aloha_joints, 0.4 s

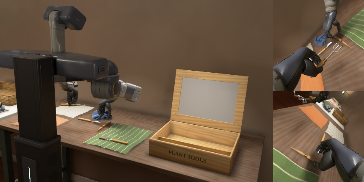R joints -8 73 -77 29 105 -63 -67, 574 117 903, -1 0 -100, -5 100 0, 38, tips 15 20 125, 21 73 126, 4 73 125, -13 74 122, -28 75 109. L joints -55 93 100 129 -49 -67 -89, 414 259 1003, 0 14 -99, -100 1 0, 12, tips 15 -33 125, 20 -60 125, 4 -59 125, -12 -53 121, -28 -56 109. Torso joints 620. Base. Camera -922 -873 1538, 86 44 -25, 46 -89 2
[-0.954, 1.623, 1.747, 2.257, -0.849, -1.168, -1.548, 0.12, 0.015, -0.033, 0.125, 0.020, -0.060, 0.125, 0.004, -0.059, 0.125, -0.012, -0.053, 0.121, -0.028, -0.056, 0.109, -0.138, 1.277, -1.350, 0.514, 1.829, -1.106, -1.164, 0.39, 0.015, 0.020, 0.125, 0.021, 0.073, 0.126, 0.004, 0.073, 0.125, -0.013, 0.074, 0.122, -0.028, 0.075, 0.109, 0.620, 0.000, 0.000, 0.000]

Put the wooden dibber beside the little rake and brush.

[-0.953, 1.624, 1.747, 2.257, -0.849, -1.169, -1.548, 0.00, 0.014, -0.051, 0.119, 0.020, -0.051, 0.123, 0.005, -0.051, 0.121, -0.012, -0.053, 0.121, -0.028, -0.056, 0.109, -0.167, 1.284, -1.341, 0.467, 1.835, -1.117, -1.196, 0.39, 0.015, 0.020, 0.125, 0.021, 0.073, 0.126, 0.004, 0.073, 0.125, -0.013, 0.074, 0.122, -0.028, 0.075, 0.109, 0.621, 0.000, 0.000, 0.000]
